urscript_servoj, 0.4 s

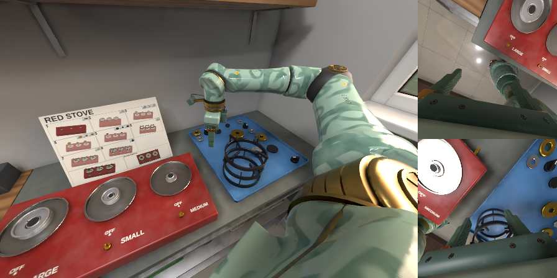R joints 116 67 -107 111 -116 106 -31, 435 -340 194, 0 1 -100, 64 -76 -1, 74. L joints 157 72 -131 121 153 -120 85, 357 354 294, 0 0 -100, 0 -100 0, 110. Torso joints 347. Base. Head -41 40. Camera 127 -55 533, 58 -50 -64, -65 -76 0
servoj([2.0277, 1.1639, -1.8752, 1.9353, -2.0190, 1.8474, -0.5372]) # right
rq_move(84) # right
servoj([2.7415, 1.2653, -2.2898, 2.1186, 2.6757, -2.0873, 1.4794]) # left
rq_move(0) # left
set_torso([0.347])
set_base([0.000, 0.000, 0.0000])
set_head([-0.7085, 0.6970])

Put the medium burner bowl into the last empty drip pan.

servoj([2.1290, 1.4218, -1.9329, 1.8999, -2.1388, 1.9876, -0.9770]) # right
servoj([2.7412, 1.2640, -2.2898, 2.1187, 2.6754, -2.0871, 1.4800]) # left
set_base([0.000, 0.000, 0.0001])
